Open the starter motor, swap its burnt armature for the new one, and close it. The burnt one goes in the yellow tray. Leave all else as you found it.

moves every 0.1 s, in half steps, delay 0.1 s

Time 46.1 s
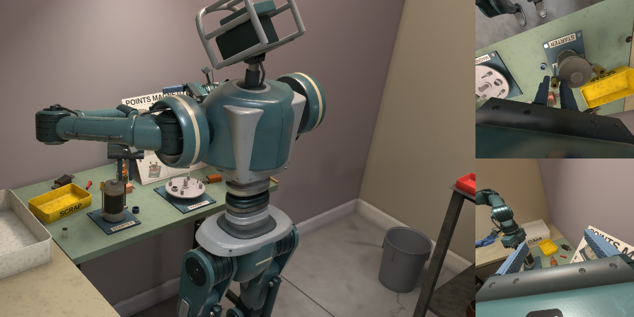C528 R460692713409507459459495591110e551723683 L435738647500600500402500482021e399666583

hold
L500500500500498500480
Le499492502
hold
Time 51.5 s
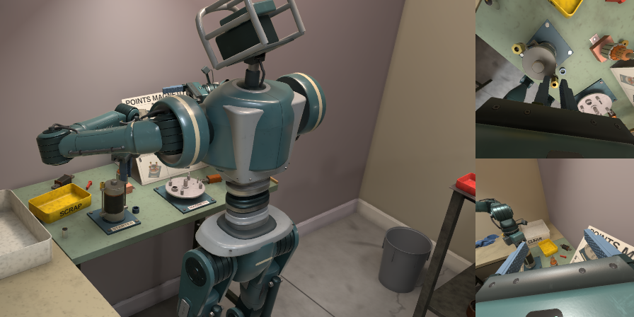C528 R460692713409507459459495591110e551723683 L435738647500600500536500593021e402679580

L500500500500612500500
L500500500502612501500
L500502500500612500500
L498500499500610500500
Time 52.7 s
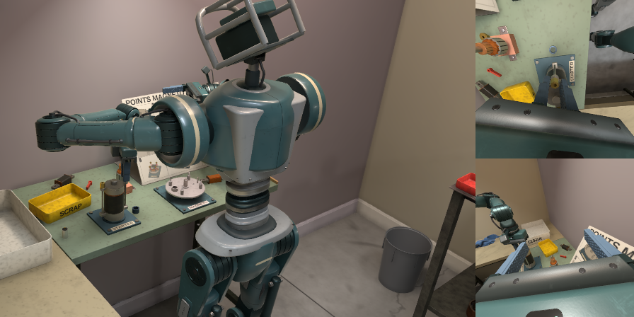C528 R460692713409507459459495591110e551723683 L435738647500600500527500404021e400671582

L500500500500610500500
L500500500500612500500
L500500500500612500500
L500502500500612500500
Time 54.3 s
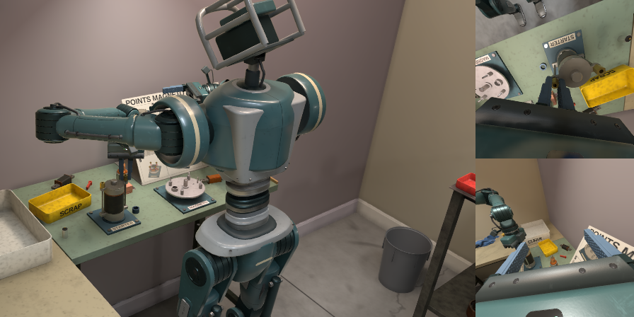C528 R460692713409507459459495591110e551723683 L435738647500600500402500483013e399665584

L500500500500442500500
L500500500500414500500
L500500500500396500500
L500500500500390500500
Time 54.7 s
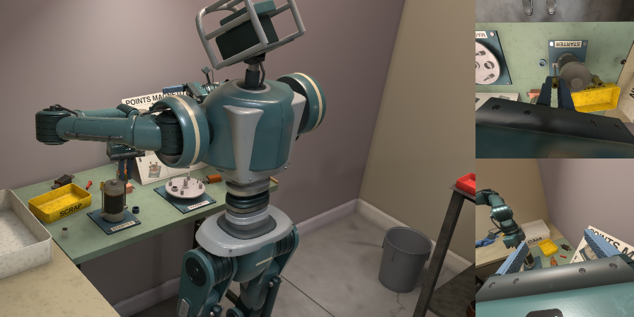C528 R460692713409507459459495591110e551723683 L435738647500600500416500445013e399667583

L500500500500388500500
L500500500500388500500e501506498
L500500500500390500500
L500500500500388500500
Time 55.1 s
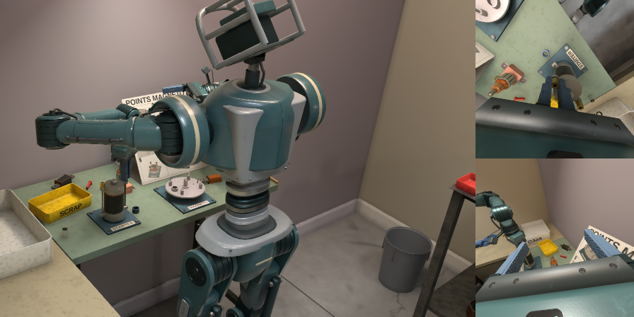C528 R460692713409507459459495591110e551723683 L435738647500600500484500401013e400669583

L500500500501388498500
L500500500501388498500
L500500500500388500500
L500502500500388500500e501508498
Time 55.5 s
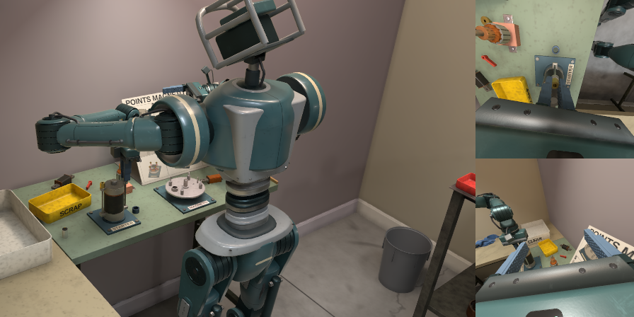C528 R460692713409507459459495591110e551723683 L435738647500600500562500422013e400672582

L502502501500386500500
L500500500500388500500
L500500500500388500500
L500500500500388500500
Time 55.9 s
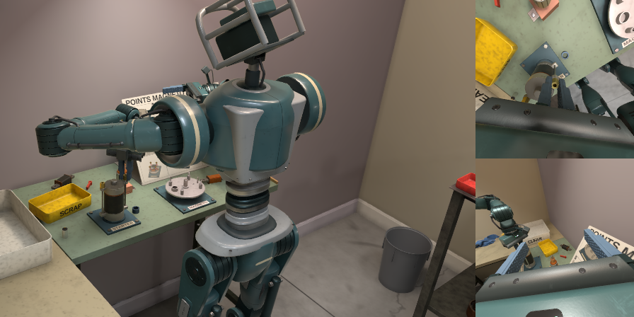C528 R460692713409507459459495591110e551723683 L435738647500600500600500494013e401674581

L500500500500388500500e503510499
L500500500500388500500
L500502500500390500500
L500500500500406500500
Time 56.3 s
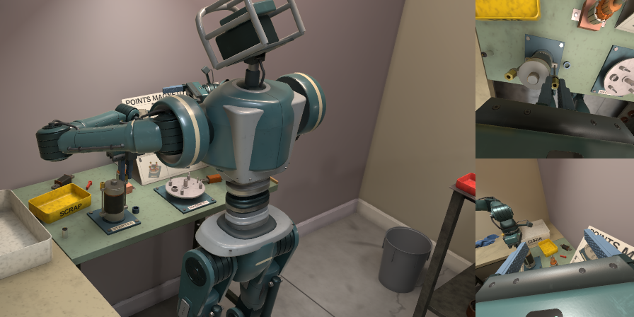C528 R460692713409507459459495591110e551723683 L435738647500600500571500570013e401677581

L500500500500426500500
L500500500500458500500
hold
L500500500500498500500
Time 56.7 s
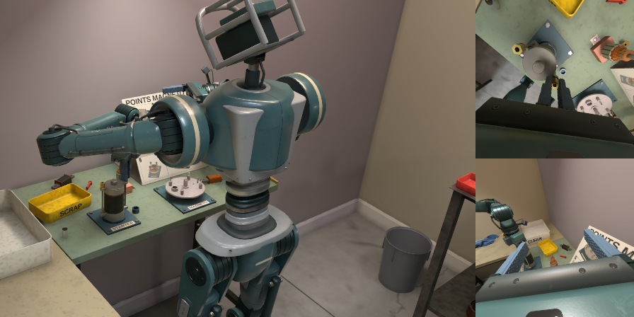C528 R460692713409507459459495591110e551723683 L435738647500600500524500597013e402679580

hold
hold
L500498500
L500494500
hold
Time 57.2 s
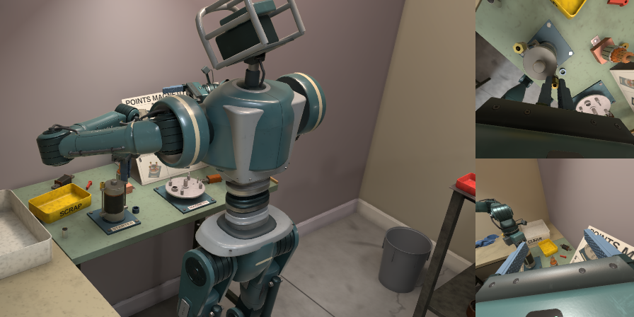C528 R460692713409507459459495591110e551723683 L435738647500600500523500597013e402679580

hold
hold
L500488500
L501476498500502500500
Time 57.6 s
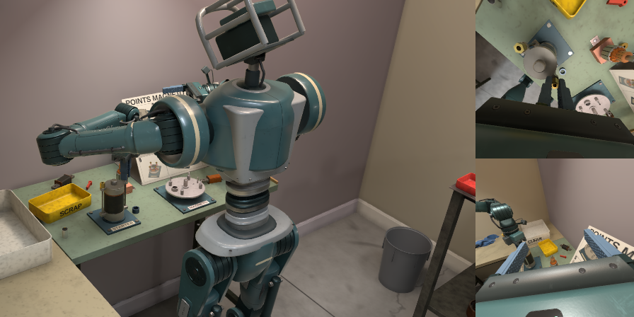C528 R460692713409507459459495591110e551723683 L435737647500600500523500597013e402679580

L495462491500506500500
L490456480500510500500
L485474462500518500500
L479500446500526500500e493480439
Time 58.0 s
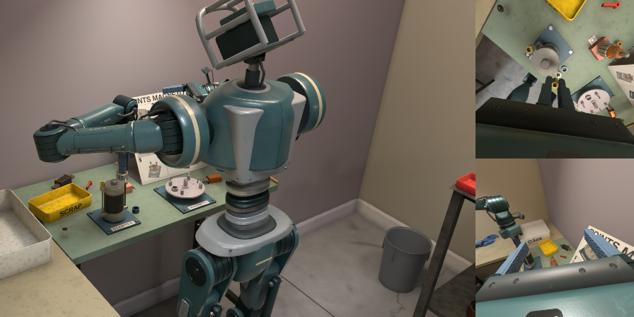C528 R460692713409507459459495591110e551723683 L434729644500600500529500596013e400676578

L473524435500532500500
L470538431500534500500
L471544429498536499500
L470546431498536499500
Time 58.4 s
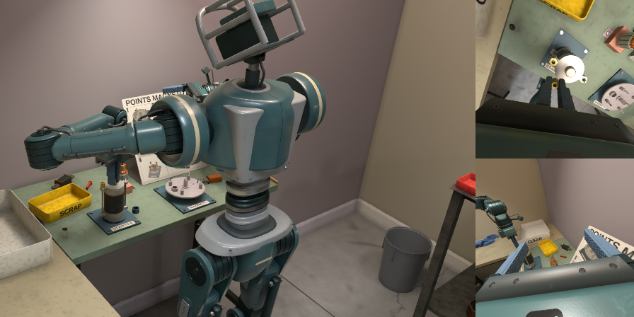C528 R460692713409507459459495591110e551723683 L428735630500600500551500586013e400673563

L471552434500534500500
L473562435502532501500
L476576443500528500500
L480586453500524500500
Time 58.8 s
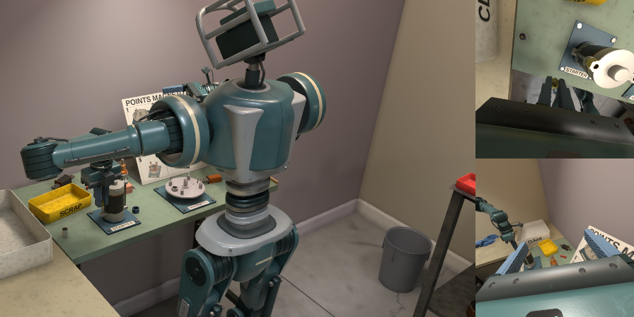C528 R460692713409507459459495591110e551723683 L422747615500600500571500571013e403672547

L486588469500516500500
L491588481500510500500
L497570492
L499550497
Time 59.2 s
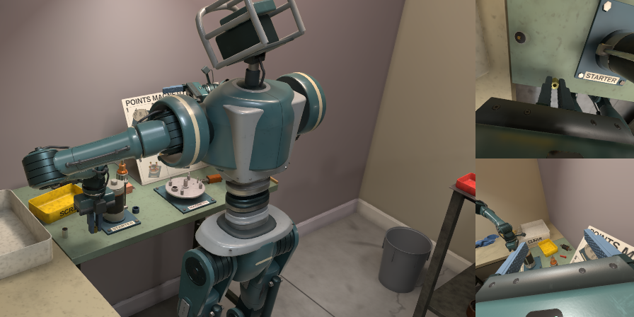C528 R460692713409507459459495591110e551723683 L419766609501600500578500562013e405676544

L500534500
L502522501e497506512
L500510500
L500504500
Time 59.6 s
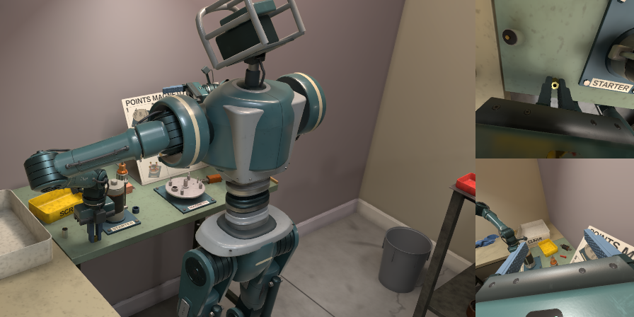C528 R460692713409507459459494591110e551723683 L419772609500600500578500562013e405679547

hold
hold
L500504500500500500510
hold
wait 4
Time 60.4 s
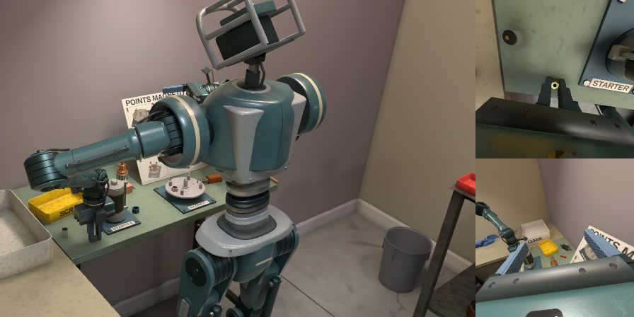C528 R460692713409507459459495591110e551723683 L419773609500600500578500562018e405679547

hold
hold
L500488500
L500472500
L500446504
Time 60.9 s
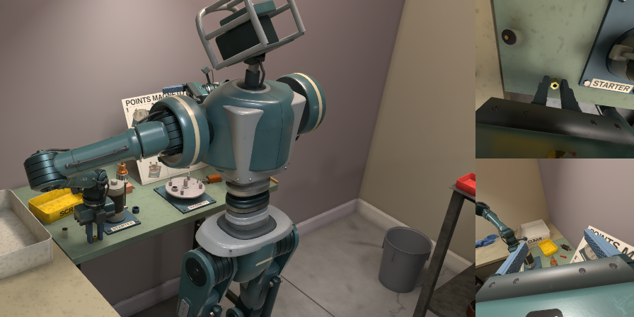C528 R460692713409507459459495591110e551723683 L419772609500600500578500562023e405679547

L499424511
L500410524
L501402536500498500500
L500404547
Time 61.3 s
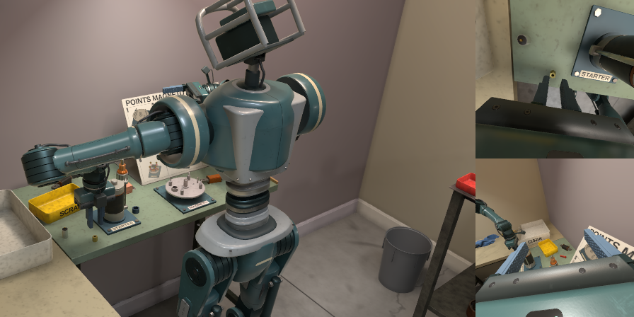C528 R460692713409507459459495591110e551723683 L419757612500600500578500562023e404673544

L502408554500498500500
L503410556500496500500e483482545
L502416554
L501430551500498500500
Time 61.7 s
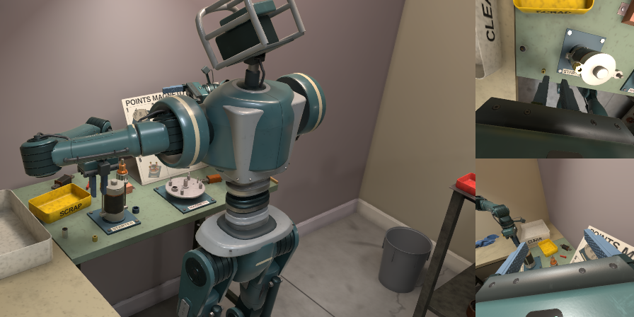C528 R460692713409507459459495591110e551723683 L419736623500600500577500564023e401670551

L501454545500498500500
L500492533
L501522522500498500500
L501534512
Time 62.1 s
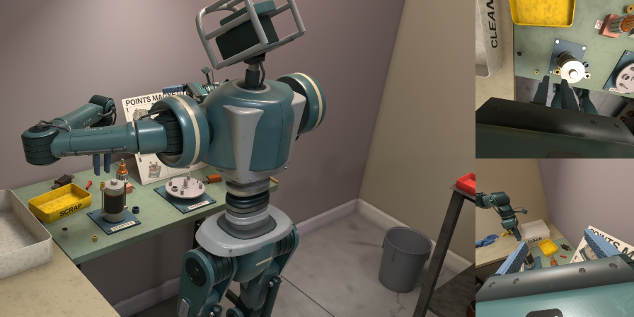C528 R460692713409507459459495591110e551723683 L420727632500600500576500565023e399669560

L500530504
L500518500
hold
hold
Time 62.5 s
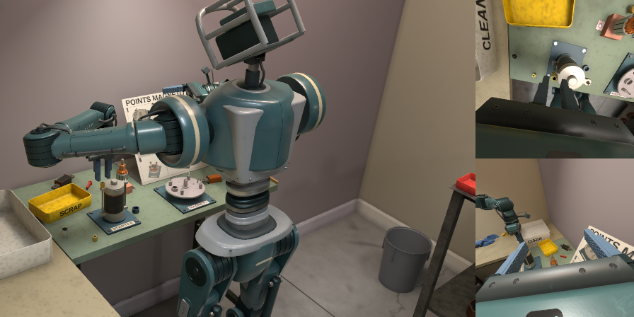C528 R460692713409507459459495591110e551723683 L420732634500600500575500566023e400671562

hold
L498508499
L498516499500498500500
L500524500
L500526500
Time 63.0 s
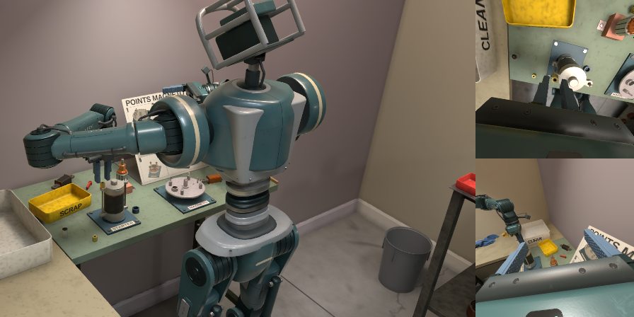C528 R460692713409507459459495591110e551723683 L420734634500600500575500566023e400672562

L500522500
L500516500
L500510500
hold
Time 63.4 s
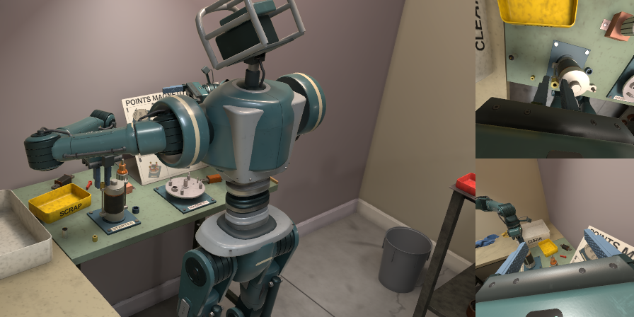C528 R460692713409507459459495591110e551723683 L420739634500600500575500566023e400673562

hold
hold
L500500500500500500478
hold
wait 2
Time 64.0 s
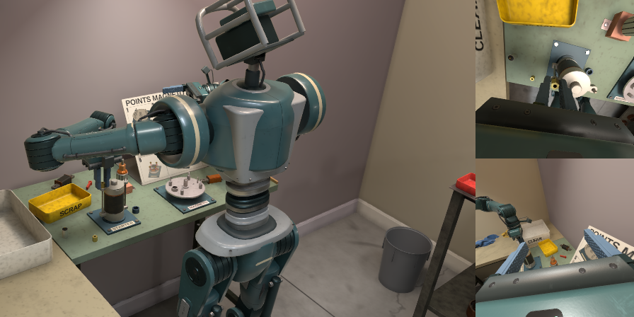C528 R460692713409507459459495591110e551723683 L420739634500600500575500566014e400674562

hold
hold
L500500500500484500500
L500500500500454500500
L500500500500426500500
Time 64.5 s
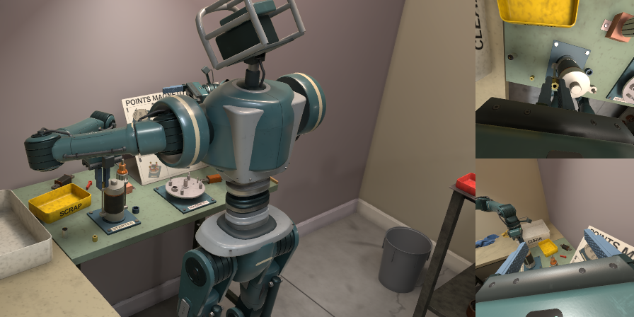C528 R460692713409507459459495591110e551723683 L420739634500600500572500569013e400674562

L500500500500404500500
L500500500498392499500e500502500
L500500500498388499500
L500500500500388500500
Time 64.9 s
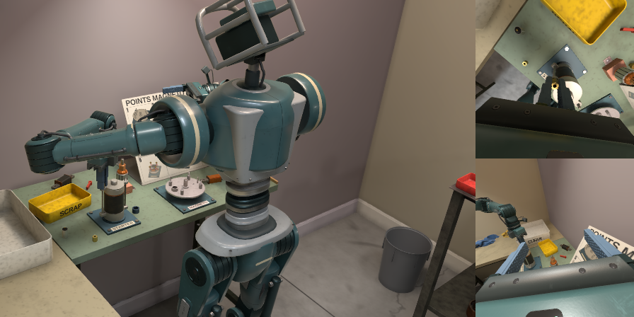C528 R460692713409507459459495591110e551723683 L420739634500600500514500599013e400675562

L500500500501388498500
L500500500501398498500
L500500500501414498500
L500500500501440498500
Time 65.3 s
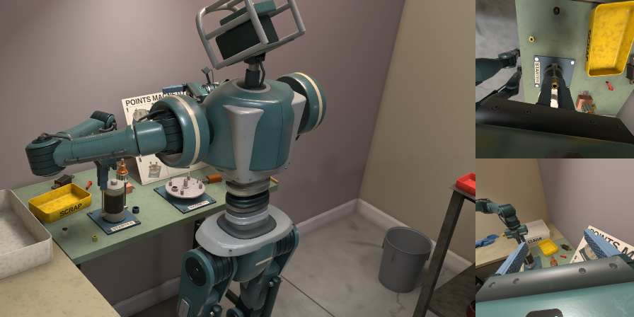C528 R460692713409507459459495591110e551723683 L420739634499600500438500578013e401677562

L500500500501472498500
hold
hold
L500500500501500498510
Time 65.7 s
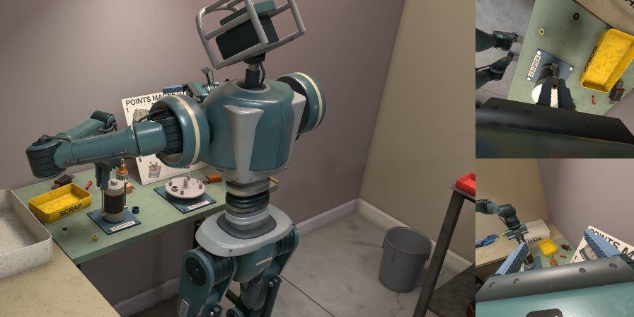C528 R460692713409507459459495591110e551723683 L420739634499600500419500558013e401678562

L500500500501500498508
hold
hold
L500500500500506500500
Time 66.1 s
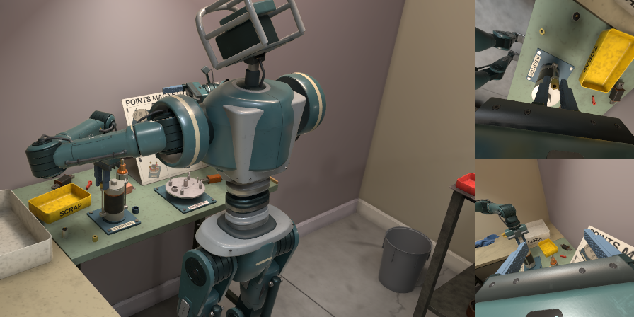C528 R460692713409507459459495591110e551723683 L420739634500600500419500558021e401678561

L500500500500536500500e497488503
L500500500500570500500
L500500500500594500500
L500500500500606500500
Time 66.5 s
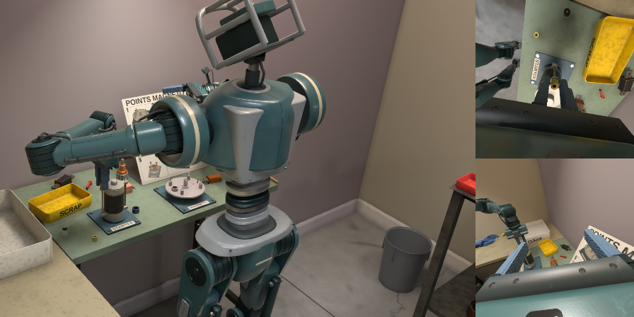C528 R460692713409507459459495591110e551723683 L419739634500600500436500577021e401676562

L500500500500612500500
L500500500500610500500
L500500500500612500500
L500500500502612501500
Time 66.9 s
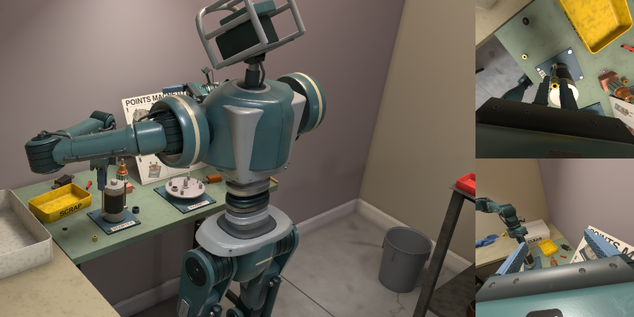C528 R460692713409507459459495591110e551723683 L420739634500600500512500599021e400675562

L500498500502612501500e497486501
L500498500500612500500
L500500500500612500500
L500502500500612500500
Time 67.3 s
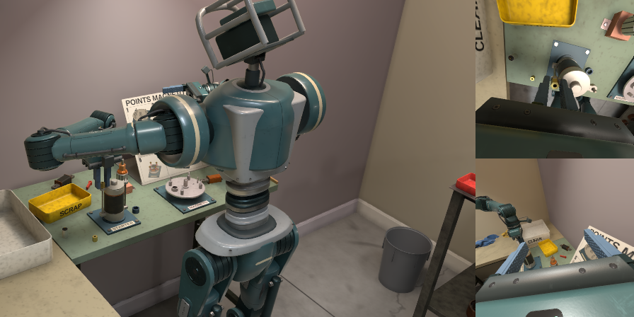C528 R460692713409507459459494591110e551723683 L420739634500600500582500557021e400673562

L500500500500612500500
L500500500500610500500
L500500500500612500500e497486503
L500498500502612501500
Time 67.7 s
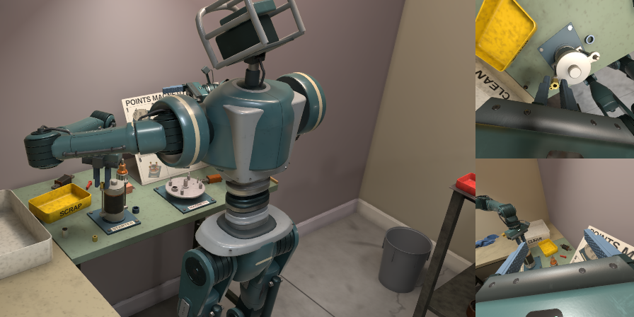C528 R460692713409507459459495591110e551723683 L420739634500600500598500478021e400672563

L500498500502612501500
L501500498500612500500
L500500500500612500500
L499500502500612500500
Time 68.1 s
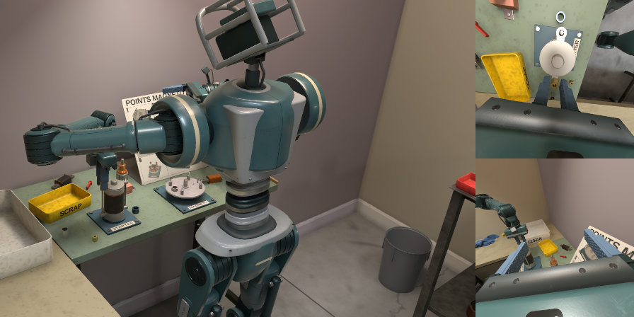C528 R460692713409507459459495591110e551723683 L420739634500600500549500413021e399670563

L500500500500612500500
L500500500500612500500e497488501
L500500500499612502500
L500500500499610502500
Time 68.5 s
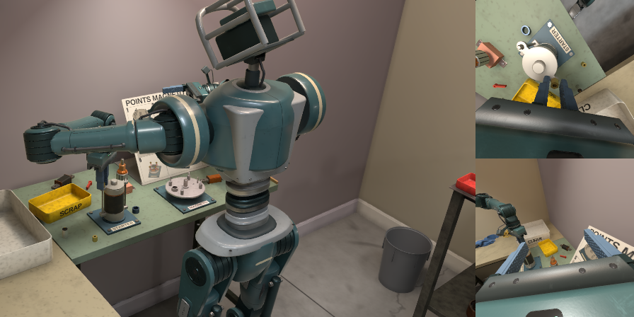C528 R460692713409507459459495591110e551723683 L420739634500600500468500405021e399669563

L500500500500602500500
L500500500500586500500
L500500500500550500500
L500500500500518500500
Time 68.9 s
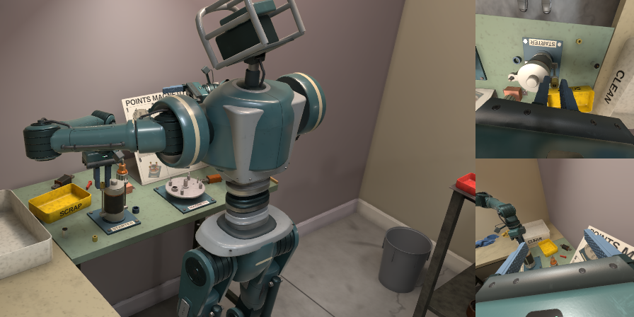C528 R460692713409507459459495591110e551723683 L420739634500600500412500452021e399668564

hold
hold
L500500500500498500480
hold
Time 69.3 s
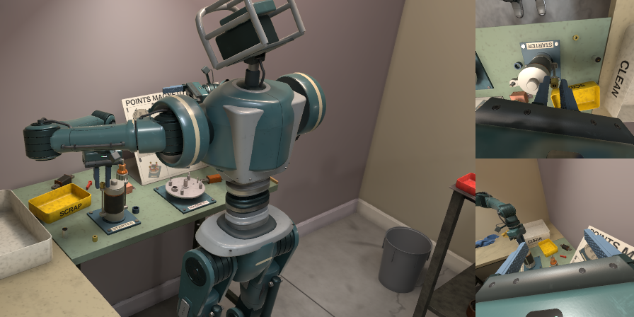C528 R460692713409507459459495591110e551723683 L420739634500600500409500459021e399668564

L500500500500500500500
hold
L498500499500494500500
L498500499500466500500
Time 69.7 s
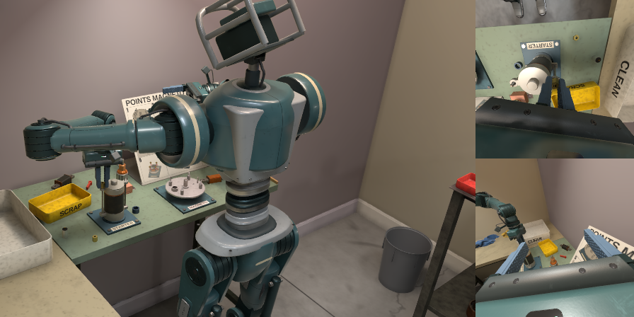C528 R460692713409507459459495591110e551723683 L420739634500600500409500458013e399668564

L498500499500434500500e500498500
L500500500500408500500
L500500500500394500500
L500500500500390500500
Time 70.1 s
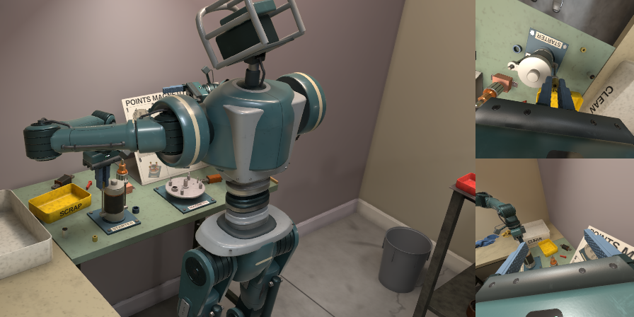C528 R460692713409507459459495591110e551723683 L420739634500600500443500418013e399668564

L498500499500390500500
L498500499500388500500
L498500499500386500500e500500500
L500500500501386498500
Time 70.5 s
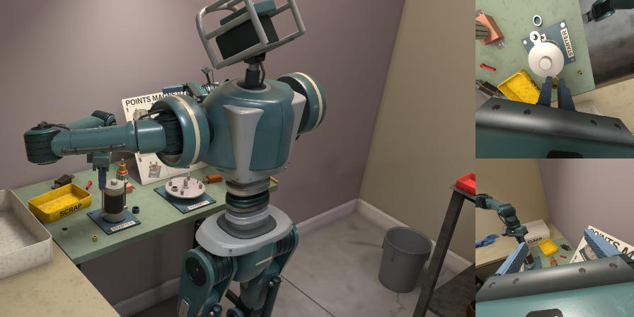C528 R460692713409507459459495591110e551723683 L420739634500600500522500403013e399670563

L500500500501388498500
L500500500501388498500
L500500500501388498500
L500500500501390498500
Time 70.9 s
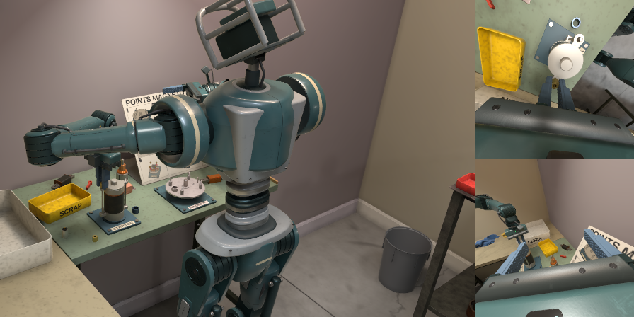C528 R460692713409507459459495591110e551723683 L420739634500600500587500451013e399671563

L500500500501388498500
L500500500501388498500e501502498
L500500500500386500500
L500500500500388500500
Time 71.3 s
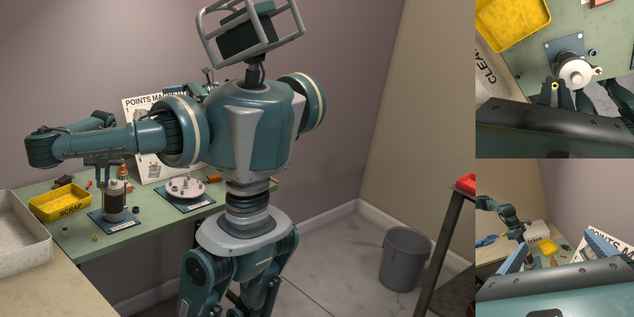C528 R460692713409507459459495591110e551723683 L420739634500600499595500532013e400672563

L500500500502388501500
L500500500502388501500
L500500500500388500500
L500500500500388500500e501504498
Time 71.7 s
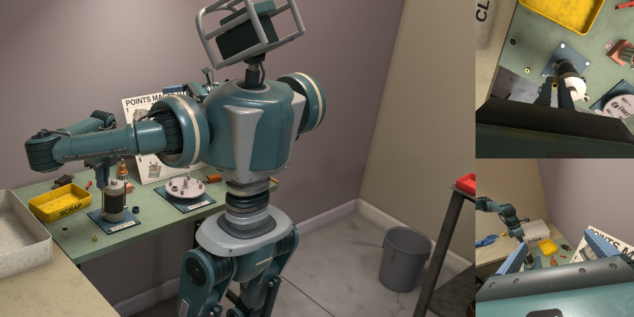C528 R460692713409507459459495591110e551723683 L420739634500600499539500592013e400674562

L500500500502388501500
L500500500500388500500
L500502500500392500500
L500502500500400500500
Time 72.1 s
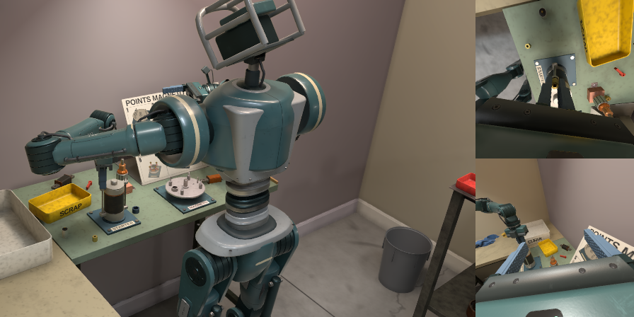C528 R460692713409507459459495591110e551723683 L420739634500600500458500591013e401676562

L500502500500418500500e501502498
L500502500500450500500
hold
hold
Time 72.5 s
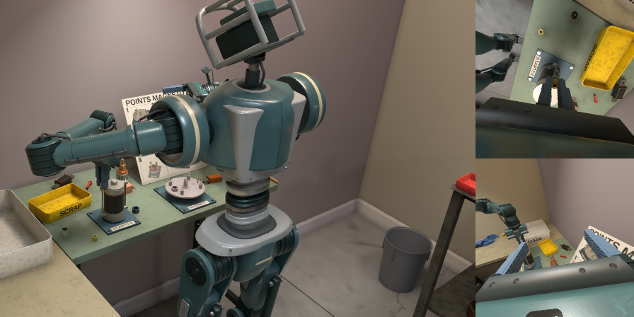C528 R460692713409507459459495591110e551723683 L420739634500600500420500560013e401677562

L500502500500500500500
hold
L500502500500500500510
L500502500500502500508
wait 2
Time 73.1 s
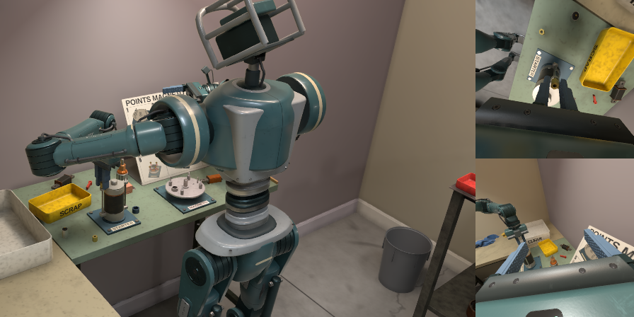C528 R460692713409507459459495591110e551723683 L420739634500600500420500560021e401677562

L500498500500506500500
L500498500500536500500
L500500500500568500500
L500500500500592500500
